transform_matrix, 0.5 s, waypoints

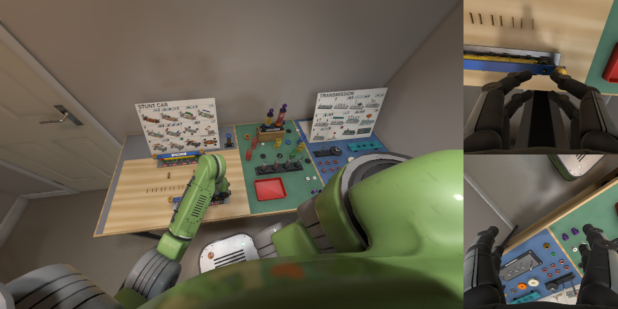R 111 -566 178, 0 0 -100, 68 73 0, 126, tips 18 -74 147, 18 74 147, -18 74 147, -18 -74 147. L 337 -30 123, 0 -1 -100, -11 -99 1, 27, tips 19 21 147, 18 -21 147, -18 -20 146, -18 20 146. Base. Camera 98 -22 799, 52 -16 -84, -29 -96 0
right matrix: -0.731 0.683 0.000 0.111 0.683 0.731 0.000 -0.566 -0.001 0.000 -1.000 0.178; gripper: 0.126; thumb: 0.018 -0.074 0.147; index: 0.018 0.074 0.147; middle: -0.018 0.074 0.147; ring: -0.018 -0.074 0.147
left matrix: 0.994 -0.110 0.002 0.337 -0.110 -0.994 -0.006 -0.030 0.003 0.006 -1.000 0.123; gripper: 0.027; thumb: 0.019 0.021 0.147; index: 0.018 -0.021 0.147; middle: -0.018 -0.020 0.146; ring: -0.018 0.020 0.146
base: 0.000 0.000 0.000

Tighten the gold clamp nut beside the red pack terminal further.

right matrix: -0.731 0.683 0.000 0.112 0.683 0.731 -0.001 -0.566 -0.001 0.000 -1.000 0.178
left matrix: 0.659 0.752 0.000 0.344 0.752 -0.659 -0.004 0.010 -0.003 0.003 -1.000 0.122; thumb: 0.019 0.022 0.147; middle: -0.018 -0.021 0.146; ring: -0.018 0.021 0.146
